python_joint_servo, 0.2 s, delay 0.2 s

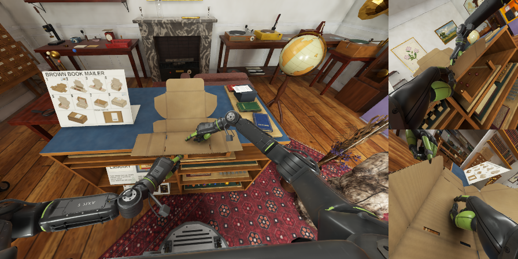R joints 49 27 -52 69 96 -61 -63, 534 -63 830, 3 26 -97, 14 95 26, 0, tips 33 78 95, 29 118 118, 5 40 64, -10 38 59, -22 37 55. L joints 38 53 -90 131 -34 -50 86, 378 63 853, 48 -29 -83, -71 43 -56, 0, tips 32 -78 95, 28 -103 124, 6 -40 64, -10 -38 59, -22 -37 55. Torso joints 419. Base. Head -4 47. Camera 99 -5 1393, 68 -5 -73, -7 -100 0
right.servo_j([0.852, 0.467, -0.902, 1.212, 1.674, -1.073, -1.104])
right.gripper.move(0.000)
right.move_thumb(0.033, 0.078, 0.095)
right.move_index(0.029, 0.118, 0.118)
right.move_middle(0.005, 0.040, 0.064)
right.move_ring(-0.010, 0.038, 0.059)
right.move_little(-0.022, 0.037, 0.055)
left.servo_j([0.670, 0.923, -1.570, 2.284, -0.597, -0.876, 1.508])
left.gripper.move(0.000)
left.move_thumb(0.032, -0.078, 0.095)
left.move_index(0.028, -0.103, 0.124)
left.move_middle(0.006, -0.040, 0.064)
left.move_ring(-0.010, -0.038, 0.059)
left.move_little(-0.022, -0.037, 0.055)
torso.move(0.419)
base.move(0.000, 0.000, 0.000)
head.move(-0.069, 0.819)

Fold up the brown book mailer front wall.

right.servo_j([0.857, 0.462, -0.926, 1.208, 1.640, -1.073, -1.084])
right.move_thumb(0.033, 0.077, 0.095)
right.move_index(0.028, 0.096, 0.126)
left.servo_j([1.075, 0.942, -1.683, 2.147, 0.011, -0.578, 1.234])
left.move_index(0.028, -0.112, 0.121)
left.move_middle(0.005, -0.040, 0.064)
left.move_ring(-0.010, -0.037, 0.059)
left.move_little(-0.022, -0.038, 0.054)
